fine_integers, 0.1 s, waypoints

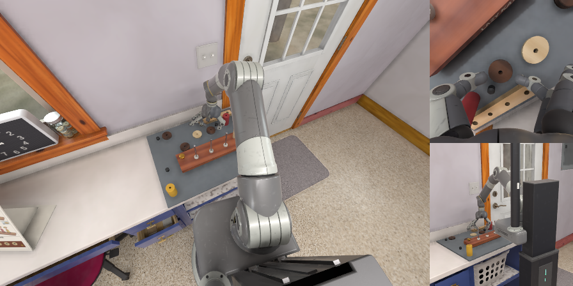R 689 -13 829, -9 8 -99, 49 87 2, 54, tips 0 -40 163, 30 124 157, 0 37 165, -30 125 157. Base. Head -15 56. Camera 9 138 1662, 55 -14 -82, -25 -97 0
68901,-1277,82906,-7724,-29280,-811,5377,0,-3958,16319,3034,12443,15729,0,3749,16492,-3034,12491,15675,0,0,0,-2573,9700

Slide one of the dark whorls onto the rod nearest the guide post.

68904,-1284,82920,-7739,-29315,-808,5432,0,-4017,16277,3034,12482,15706,0,3789,16512,-3034,12460,15703,0,0,7,-2554,9696
